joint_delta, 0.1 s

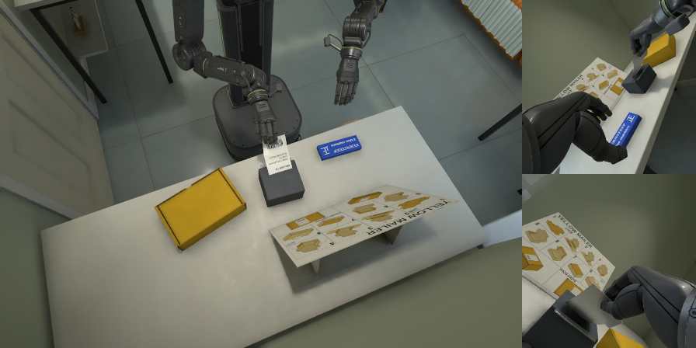R joints 2 16 -26 118 -39 -48 51, 542 -145 910, 70 -7 -71, 70 -7 71, 0, tips 13 37 103, 17 44 106, 3 45 105, -10 40 101, -23 41 92. L joints 8 38 -27 130 25 -57 17, 461 113 898, 30 -17 -94, -80 49 -35, 53, tips 13 -6 104, 17 -72 106, 3 -72 105, -11 -72 102, -23 -74 91. Torso joints 722. Base. Camera 955 -343 1740, -36 14 -92, 36 93 0

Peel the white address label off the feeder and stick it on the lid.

R512508496551535450461500t502513494i499489496m501496497r500499500l500500500 L500500500501500499500499t500500501i500500500m500501500r500500500l500499500 B500500500
